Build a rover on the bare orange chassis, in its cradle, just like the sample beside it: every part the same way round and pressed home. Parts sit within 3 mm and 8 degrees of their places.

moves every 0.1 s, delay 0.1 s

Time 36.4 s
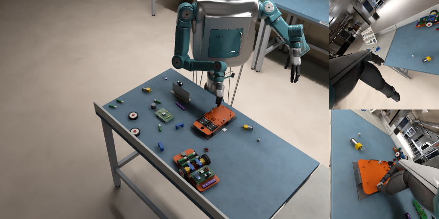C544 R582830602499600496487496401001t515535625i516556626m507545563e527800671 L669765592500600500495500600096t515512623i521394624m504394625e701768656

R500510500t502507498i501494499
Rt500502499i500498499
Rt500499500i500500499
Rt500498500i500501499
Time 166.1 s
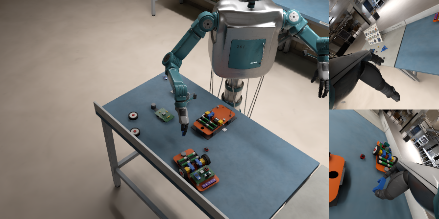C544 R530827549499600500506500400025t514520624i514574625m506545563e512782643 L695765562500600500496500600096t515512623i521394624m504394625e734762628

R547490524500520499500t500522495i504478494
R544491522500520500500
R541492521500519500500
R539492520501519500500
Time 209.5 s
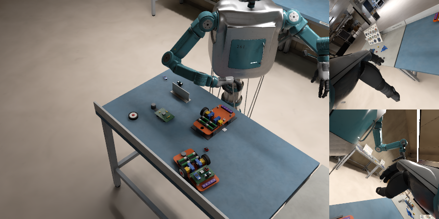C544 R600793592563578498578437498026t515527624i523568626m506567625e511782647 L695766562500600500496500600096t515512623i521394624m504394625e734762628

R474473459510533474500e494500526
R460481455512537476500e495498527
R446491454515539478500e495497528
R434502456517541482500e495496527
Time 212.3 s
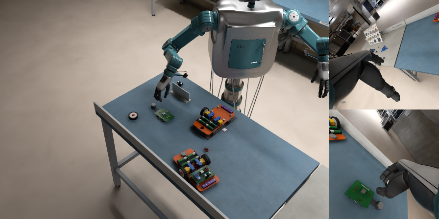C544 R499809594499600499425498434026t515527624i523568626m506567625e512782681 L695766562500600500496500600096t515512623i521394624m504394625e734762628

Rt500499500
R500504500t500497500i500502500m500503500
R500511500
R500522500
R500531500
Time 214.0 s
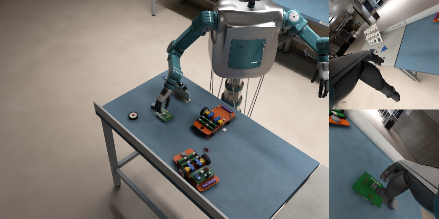C544 R499833593499600499426498433031t515524624i523570626m506570625e519787684 L695765562500600500496500600096t515512623i521394624m504394625e734762628

R503517497t500502500i500498500m500497500
R501514499t500503500m500498500
R501509500t500501500
Rt500504499i500497499m500498499
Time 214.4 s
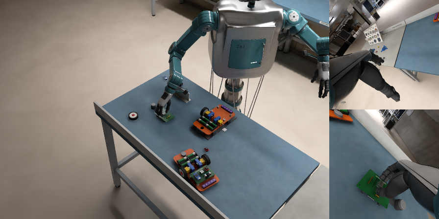C544 R500839593499600499426498432027t515526624i523568626m506568625e521789683 L695766562500600500496500600096t515512623i521394624m504394625e734762628

R500501500t500500501i501500500m500499500
hold
Rt500503501i500496501m500496501
Rt500505500i500495500
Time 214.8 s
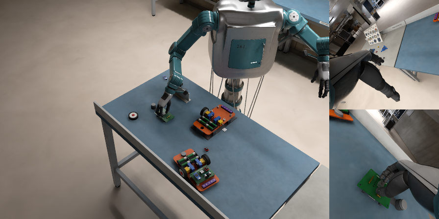C544 R500839592499600499426498432026t515526625i524567626m506567625e522789683 L695765562500600500496500600096t515512623i521394624m504394625e734762628

Rt500506500i500494500m500495500
Rt500506500i500493500m500494500
Rt500505500i500494500m500494500
Rt500501500i500497500m500494500
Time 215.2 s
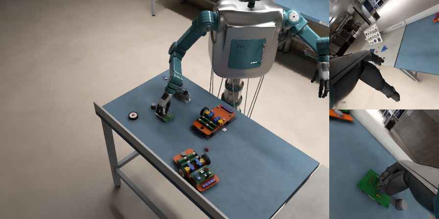C544 R500839592499600499426498432014t515532625i524561626m506561626e522789683 L695766562500600500496500600096t515512623i521394624m504394625e734762628

Rt500506498i499497498m500498498
Rt501512496i499494498m500497497
Rt502519494i498492497m500495496
Rm500493497
R500496500i498491497
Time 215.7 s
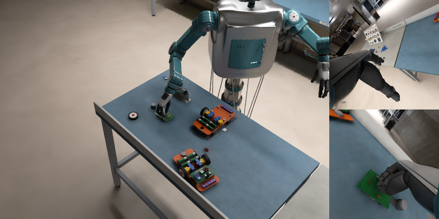C544 R500839593499600499426498432011t515534625i524559626m506560625e522789683 L695766562500600500496500600096t515512623i521394624m504394625e734762628

R500489500e493496500
R507480499
R519472498
R532471498
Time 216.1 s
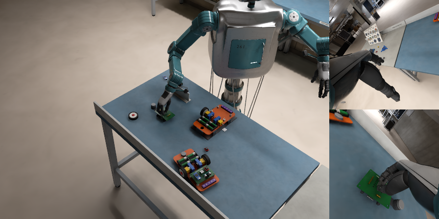C544 R501835592499600499426498432011t515534625i524559626m507560625e520788683 L695766562500600500496500600096t515512623i521394624m504394625e734762628

R544475498
R551481497
R554485497e517514483
R556488497e519514480
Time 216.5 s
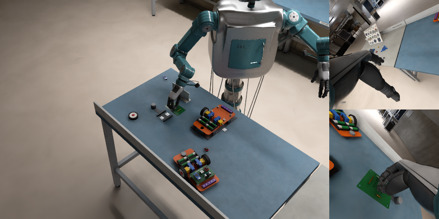C544 R519824592498600498426498432011t515534625i524559626m507560625e525792680 L695765562500600500496500600096t515512623i521394624m504394625e734762628

R556490497
R556491497
R556492497
R556494497
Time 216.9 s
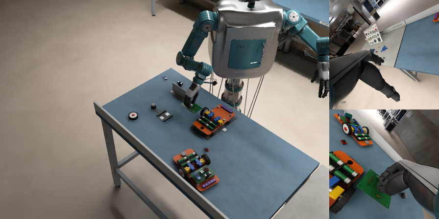C544 R543820590498600498426498433011t515534625i524559626m507560625e535798671 L695765562500600500496500600096t515512623i521394624m504394625e734762628

R556496497
R556498497e543507485
R555502497e546504490
R549508498501499499500
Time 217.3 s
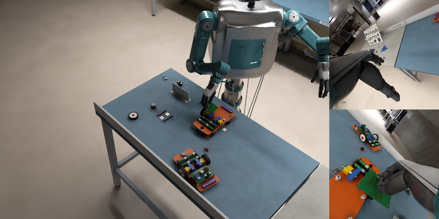C544 R567818589498600499426498433011t515534625i524559626m507560625e552802663 L695765562500600500496500600096t515512623i521394624m504394625e734762628

R538515498
R524518499
R511517500
R503512501
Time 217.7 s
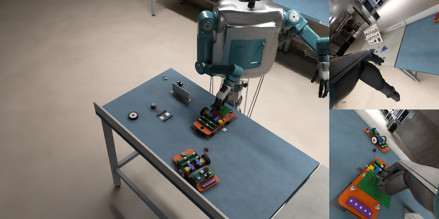C544 R583823588499600500427499432011t515534625i524559626m507560625e564803662 L695766562500600500496500600096t515512623i521394624m504394625e734762628

hold
hold
hold
hold
R499502498498501500500
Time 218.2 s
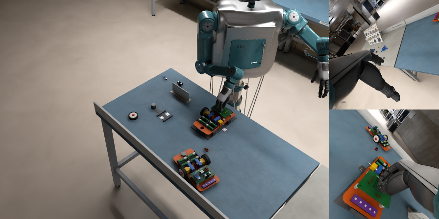C544 R584826588499600499427499432011t515534625i524559626m507560625e564803663 L695766562500600500496500600096t515512623i521394624m504394625e734762628

R498504497497502500500
hold
R499501500
R500503500
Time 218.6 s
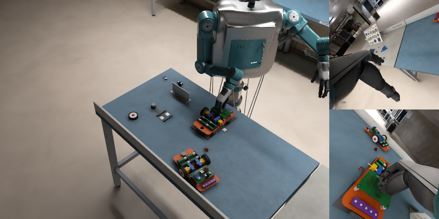C544 R584827587499600497425497433011t515534625i524559626m507560625e564803664 L695766562500600500496500600096t515512623i521394624m504394625e734762628

R500505500
R500506500
R500505500
R499505500
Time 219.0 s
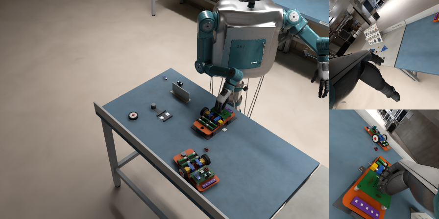C544 R584828588499600497426497433011t515534625i524559626m507560625e564803664 L695765562500600500496500600096t515512623i521394624m504394625e734762628

hold
Rt503517494m499493497
hold
Rt504521492i498489496m499491496
R500503499t505533484i497483493m499485493
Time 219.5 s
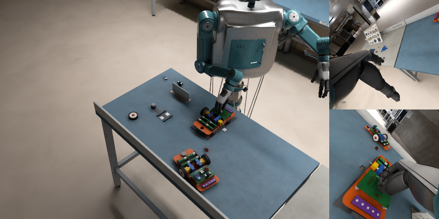C544 R584830588499600497426497433011t515534625i524559626m506560625e563803665 L695766562500600500496500600096t515512623i521394624m504394625e734762628

R500506499t507541477i496478490m499481490
R500508500t507541477
R499510500t507541477m497481490
R499512499m496480490
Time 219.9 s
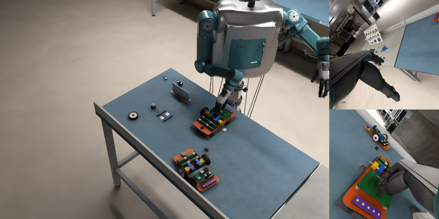C544 R584830588499600496425497433008t515535624i520557625m509559624e563803665 L695765563500600500496500600096t515512623i521394624m504394625e734762628

R499515500t506541477i499479490m495481490
R499514500501500500500
R498514500
Rt506540478i496483492
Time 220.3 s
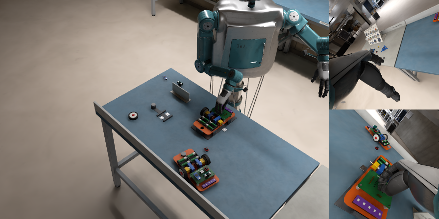C544 R584831588500600496425497433006t515536623i525554624m509560625e563803665 L695765563500600500496500600096t515512623i521394624m504394625e734762628

hold
R498513499
R497507499
R497501499t505530486i496490495m496484493
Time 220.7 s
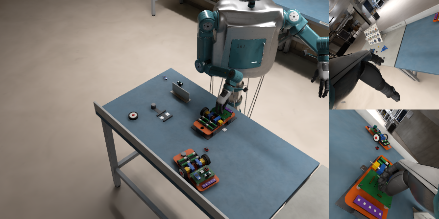C544 R584831588500600496425498433004t514536623i524551623m510560625e563803665 L695765563500600500496500600096t515512623i521394624m504394625e734762628

R497500499t502511496i499497498m498494498
Rt501500500i501500500m501500500
Rt501499500i501501500m501501500
R497501500t501499500i500502500m501502500
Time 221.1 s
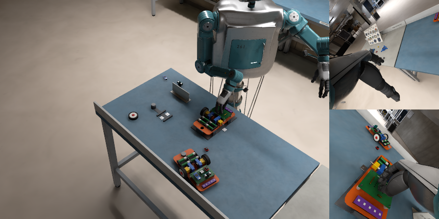C544 R584830587500600497426498433008t513534624i525551623m509561625e564803665 L695765562500600500496500600096t515512623i521394624m504394625e734762628

Rt501499500i500503500m500502500
Rt501495500i501509501m500506500
Rt502493501i501514502m498506500
Rt503493501i501516502m498504500
Rt502494501i498512501m497500500
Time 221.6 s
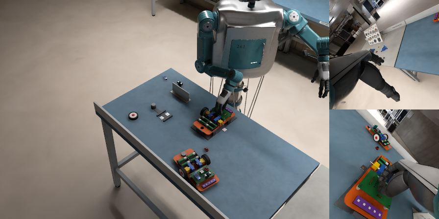C544 R584830587500600497426497433018t514530624i526559624m509567625e564803665 L695765562500600500496500600096t515512623i521394624m504394625e734762628

R501500501i498503500
R501493501t501495500i498498500e498501496
R500486499500499500500t501496500
R496481490500493500500t500501500
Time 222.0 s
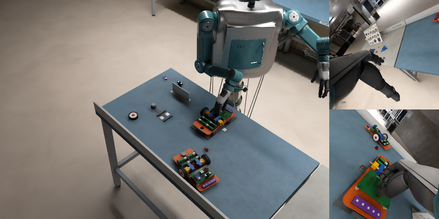C544 R584829588500600497425498433027t516525624i524568625m507567625e563803664 L695766562500600500496500600096t515512623i521394624m504394625e734762628

R492481482500487501500i500501500
R488487472499483501500t500509499i500498500m500497499
R484494466499481501500t499501500i500501500m500499500e473496478
R483499463499480501500t500507498i500496499m500496499e466494475
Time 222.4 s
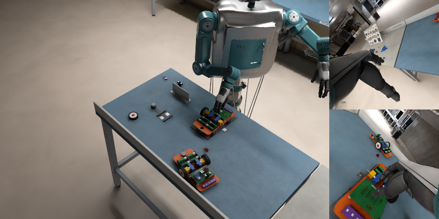C544 R580822580499600496437496422025t516527624i524567625m506566625e558803658 L695765562500600500496500600096t515512623i521394624m504394625e734762628

R483503463499480501500t499498501i500501501m500502501e466492477
R483505463499480500500i500501501
R483506463499480500500
R483506463499480500500
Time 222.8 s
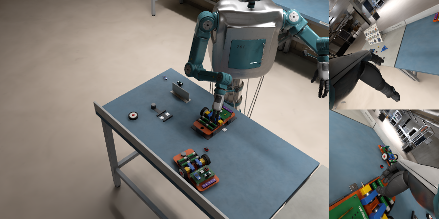C544 R573823564499600495463495407023t515528624i524566626m506566625e545800648 L695765562500600500496500600096t515512623i521394624m504394625e734762628

R483507463499480500500
R483507462499480500500
R483507463499481500500
R483507463499481500500
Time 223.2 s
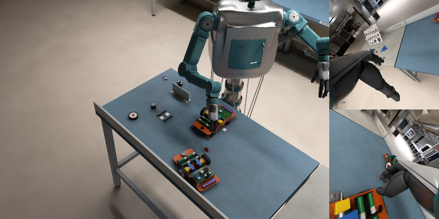C544 R566826548499600494492494400025t515527625i524567626m506567625e535794639 L695765562500600500496500600096t515512623i521394624m504394625e734762628

R483508463498480500500
R484509465498481499500
R485510470499483499500
R489510478499487500500
